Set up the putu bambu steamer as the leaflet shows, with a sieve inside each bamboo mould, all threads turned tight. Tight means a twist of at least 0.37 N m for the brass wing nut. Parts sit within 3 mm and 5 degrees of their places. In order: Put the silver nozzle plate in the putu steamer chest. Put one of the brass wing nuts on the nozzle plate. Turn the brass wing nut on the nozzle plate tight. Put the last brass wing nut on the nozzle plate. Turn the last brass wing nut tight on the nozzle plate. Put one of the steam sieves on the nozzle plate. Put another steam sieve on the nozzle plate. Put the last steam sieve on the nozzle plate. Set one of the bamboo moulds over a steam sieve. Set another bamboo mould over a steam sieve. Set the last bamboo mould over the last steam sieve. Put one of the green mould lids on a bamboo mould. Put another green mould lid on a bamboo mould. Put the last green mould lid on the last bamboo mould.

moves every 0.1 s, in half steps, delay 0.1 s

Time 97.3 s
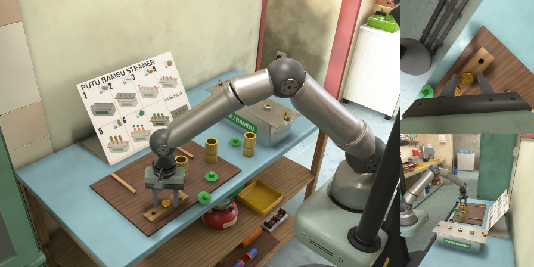C535 R482720468500600500400500502048e559614472

R500500500500500500461
hold
R500490500
R500474500
R507454512500502500500
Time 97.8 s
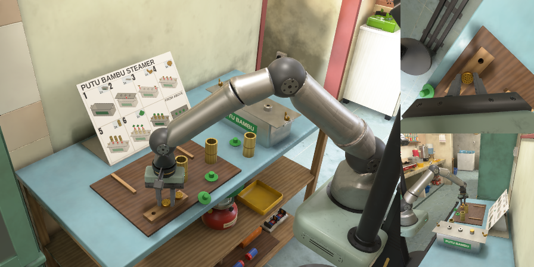C535 R482719468500600500400500502028e559614472

R520436533500506500500
R536426555500512500500
R551428574500518500500
R556432588500522500500
R558434591499524498500
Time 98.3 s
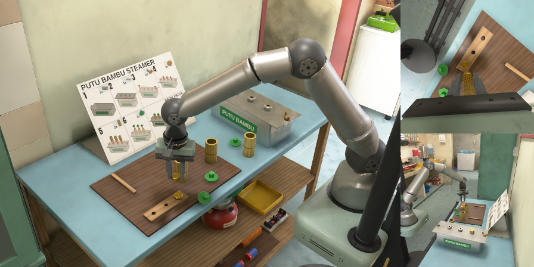C535 R491701481499600500401499513028e570603476

R560440593499526498500
R562446596500526500500
R564456599502526499500
R566466601500528497500
R565478604499530498500
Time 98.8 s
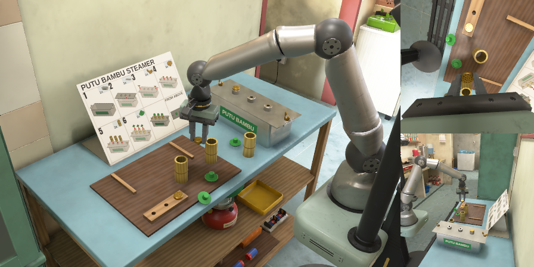C535 R508686508499600500407500537028e587593484

R566488605500530500500
R569494606502528499500
R569498606502528499500
R569502606500530500500
R568502607500528500500
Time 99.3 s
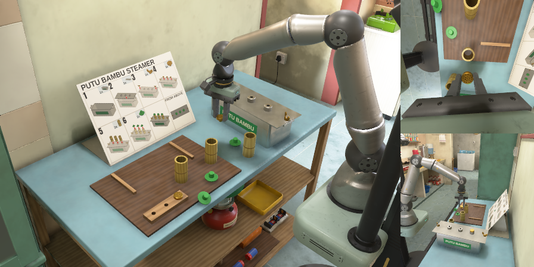C535 R525684534500600500419500559028e595590490

R568504607502528499500
R566506605502526499500
R566506605500526500500
R568508607500524500500
R568510604500522500500
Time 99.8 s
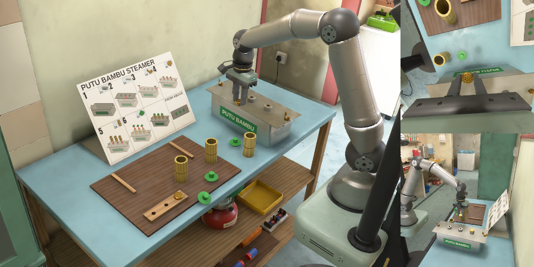C535 R545685567500600499439500579028e596591499

R566510601502520499500
R555508586503516500500
R540506563501510502500
R525504536
R511502514
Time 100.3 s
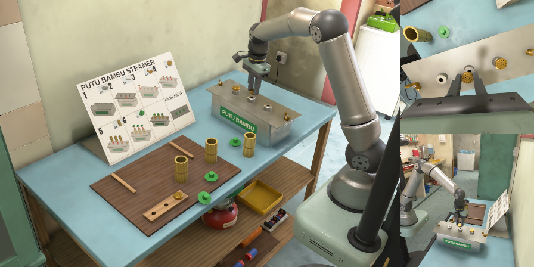C535 R560688589500600500451500587028e594596511

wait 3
R500500500
hold
hold
R497502500
R494504499500500497500
R493504498
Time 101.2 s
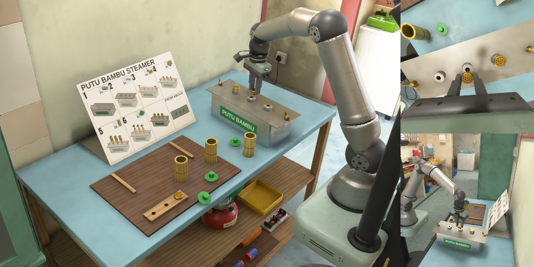C535 R560688590500600500451500587028e593596513

R492504496
R492504496
R493506498
R496508498
R496508498
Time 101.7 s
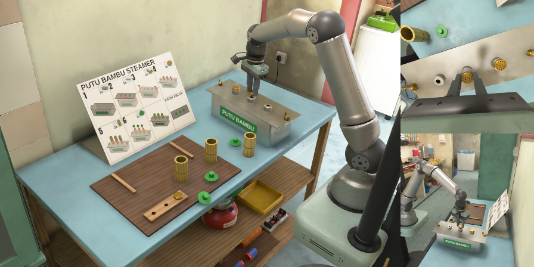C535 R558689589501600500451500587028e592597513

R497508500
R500510500502500499500
R500510500
R500510500
R500510500
